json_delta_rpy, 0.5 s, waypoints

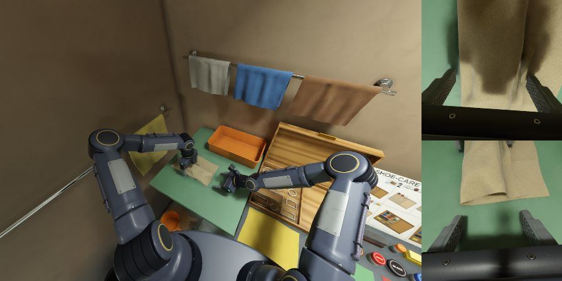R 443 79 27, 20 74 -64, 96 -26 0, 80. L 486 264 22, 1 0 -100, 96 -27 1, 100. Base. Head 15 45. Camera 52 22 736, 68 18 -71, 26 -97 0

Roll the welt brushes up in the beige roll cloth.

{"right": {"position": {"x": -0.1, "y": 0.1, "z": 0.1}}, "left": {"position": {"x": -3.5, "y": 0.3, "z": -5.3}, "rotation": {"roll": 0.0, "pitch": 0.1, "yaw": 0.0}, "grip": 0.88}, "base": {"forward": -0.1, "left": -0.2, "turn_left": 0.0}, "head": {"pan": 0.2, "tilt": 0.0}}
